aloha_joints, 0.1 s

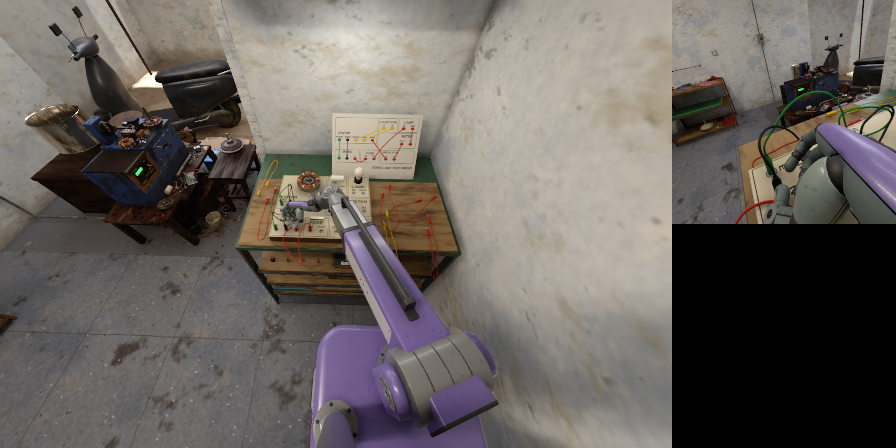R joints -21 77 110 60 -69 -32, 537 390 936, -57 48 -67, 64 77 0, 4, tips 17 31 102, 18 64 104, 6 36 86, -8 31 78, -18 32 70. Torso joints 697. Base. Head 2 55. Camera 28 174 1667, 58 2 -82, 4 -100 0
[-0.361, 1.336, 0.110, 1.049, -1.211, -0.552, 0.04, 0.017, 0.031, 0.102, 0.018, 0.064, 0.104, 0.006, 0.036, 0.086, -0.008, 0.031, 0.078, -0.018, 0.032, 0.070, 0.697, 0.000, 0.000, 0.000, 0.038, 0.953]

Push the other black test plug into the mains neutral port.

[-0.378, 1.322, 0.107, 1.056, -1.187, -0.558, 0.00, 0.018, 0.034, 0.102, 0.019, 0.061, 0.103, 0.006, 0.035, 0.085, -0.008, 0.030, 0.076, -0.017, 0.032, 0.070, 0.697, 0.000, 0.000, 0.000, 0.038, 0.953]
